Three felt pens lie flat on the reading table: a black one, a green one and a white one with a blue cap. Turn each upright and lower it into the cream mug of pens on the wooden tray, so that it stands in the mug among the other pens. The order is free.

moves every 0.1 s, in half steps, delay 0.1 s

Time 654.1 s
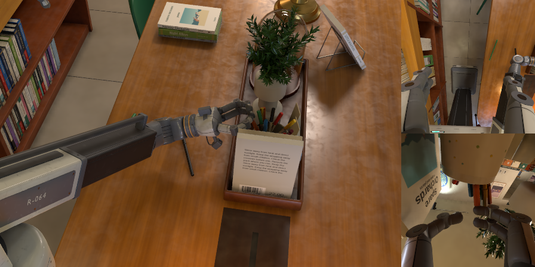C549 R540732463595468494514523596016t500483630i512516631m488516630e471738449 L401665489499600500599501484126t500575645i512426647m488426647e389613469

R472492503489492515500
R466500507481486524500t500498500i500503500m500503500
R458510510472482534500t500497500
R453518512463480540500
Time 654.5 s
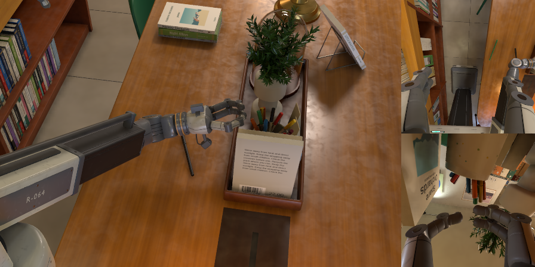C549 R534733465599484505501537593019t500481630i512518631m488517630e462730443 L401665489499600500599501484126t500575645i512426647m488426647e389613469

R452524514458480545500
R452526516457480547500
R451528518457480549500
R451528518457480549500
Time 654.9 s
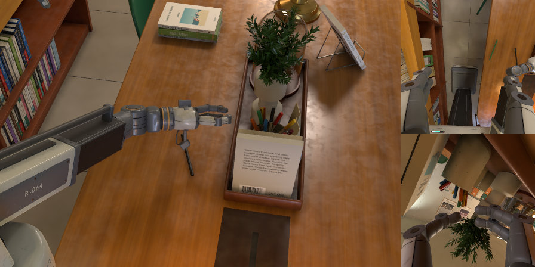C549 R524740469596522519472559576022t500480630i512519631m488518631e455716438 L401665489499600500599501484126t500575645i512426647m488426647e389613469

R451530518457476547500
R453532518459474548500
R455534517462472547500
R458536516464470547500
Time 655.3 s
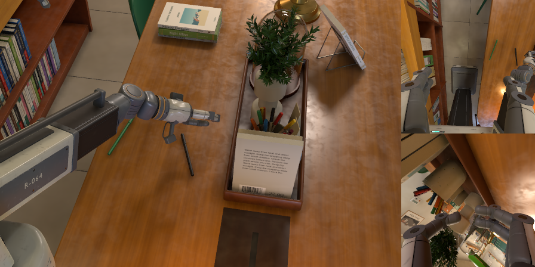C549 R514748474578558523439562549022t500480630i512519631m488518631e455704439 L401665489499600500599501484126t500575645i512426647m488426647e389613469

R459538515466466548500
R460538515467464549500
R463542514468462547500
R465544515468462547500
